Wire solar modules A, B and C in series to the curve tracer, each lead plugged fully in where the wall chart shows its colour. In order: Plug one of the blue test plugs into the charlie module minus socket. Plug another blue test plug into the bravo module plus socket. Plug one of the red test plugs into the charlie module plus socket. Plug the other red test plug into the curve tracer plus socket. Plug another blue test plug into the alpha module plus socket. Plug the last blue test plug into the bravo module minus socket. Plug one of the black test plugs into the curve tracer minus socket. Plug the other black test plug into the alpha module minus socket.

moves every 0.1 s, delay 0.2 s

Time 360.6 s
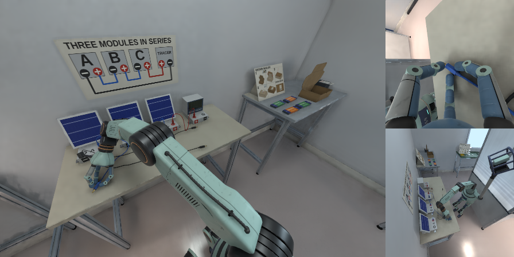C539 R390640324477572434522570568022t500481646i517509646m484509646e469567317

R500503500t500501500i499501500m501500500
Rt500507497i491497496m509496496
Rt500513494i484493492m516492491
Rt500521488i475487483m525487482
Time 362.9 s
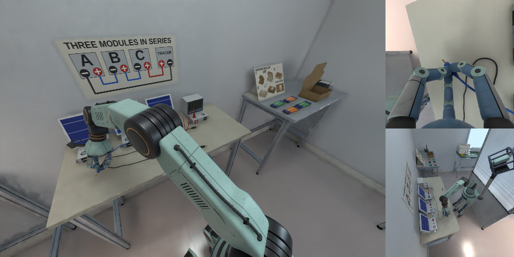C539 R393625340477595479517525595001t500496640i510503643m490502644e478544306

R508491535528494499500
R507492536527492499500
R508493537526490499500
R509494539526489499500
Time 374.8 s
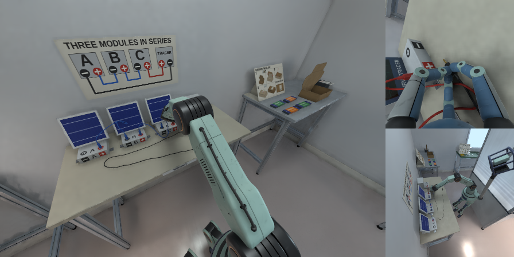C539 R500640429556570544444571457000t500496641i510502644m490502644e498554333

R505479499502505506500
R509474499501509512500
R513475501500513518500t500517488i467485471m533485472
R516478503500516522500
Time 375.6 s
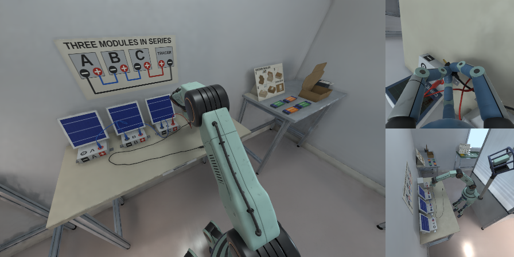C539 R508625429536587533412544480000t500497641i510502644m490502644e511543331

R518490514501516525500
R517491516501515525500
R516492517502515526500
R516493519503515526500
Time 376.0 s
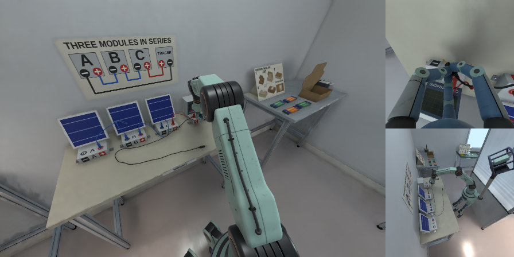C539 R515621435509596528400507505000t500497641i510502645m490502644e522542334

R514494521503514526500
R513496522503514527500
R511499523503514527500
R508501524504513526500
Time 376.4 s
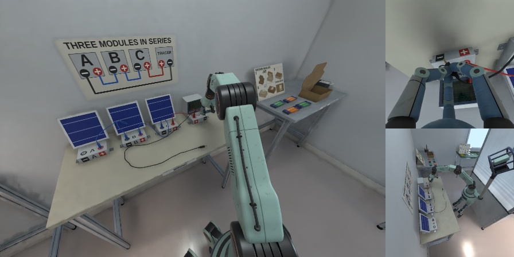C539 R520617443478592533409469526000t500497640i510502645m490502644e532545338

R504503522504511524500
R502506520503508520500
R499510516502504513500
R496513511501502507500
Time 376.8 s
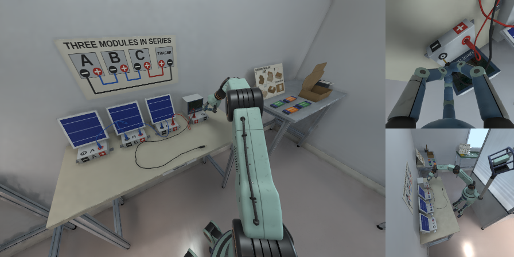C539 R523617453453577543432438538000t500497640i510502645m490502644e540552343

R496508505
R498503501
hold
hold
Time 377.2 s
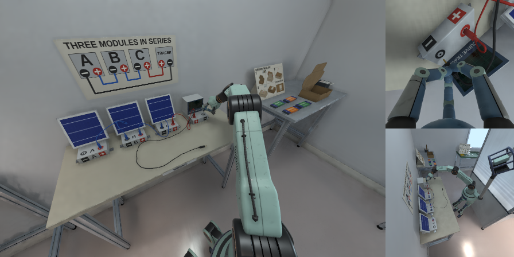C539 R521621458448572545439431539000t500497640i510502645m490502644e541556345

R500505499501499501500
R500509499503498502500
R501510499503499502500
R501507499502499501500
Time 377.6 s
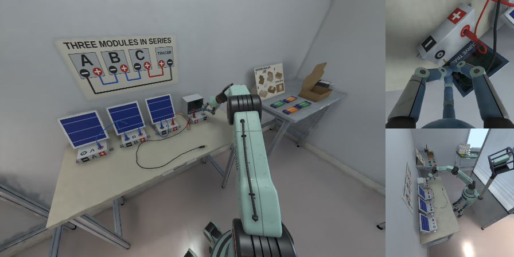C539 R521622457447571546439430538000t500497640i510502645m490502644e541557346

R500505500
R499504501
R499503502
hold
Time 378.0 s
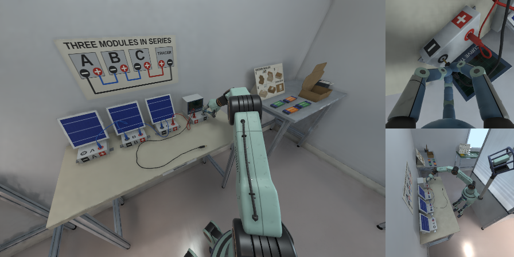C539 R521625457445569547440428535000t500497640i510502645m490502644e541557346

R500502500
R500503499
R500502499
hold
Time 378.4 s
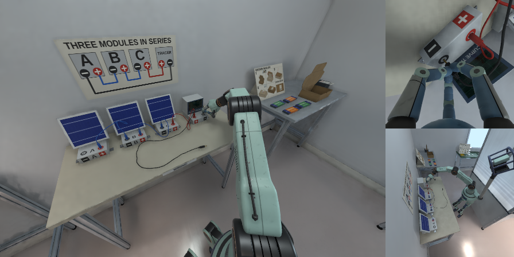C539 R521626458445569547440428535000t500497640i510502645m490502645e541558346

hold
R500503500499500500500
R500506501498500499500
R500509501
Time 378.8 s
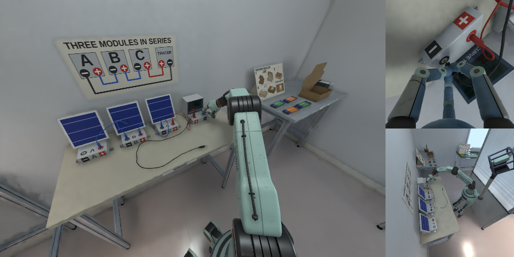C539 R521626458445569547440428535000t500497640i510502645m490502645e542558346

R501512500t500517488i467484471m533485471
R501511499
R500511498
R500512499t500515489
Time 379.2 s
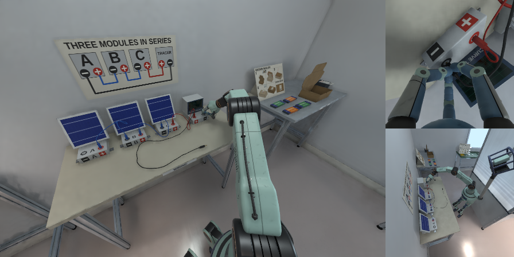C539 R522629458445570546439429536000t500499640i510504645m490503645e542559347

R500512500
R500511500m533483470
R501508500
hold
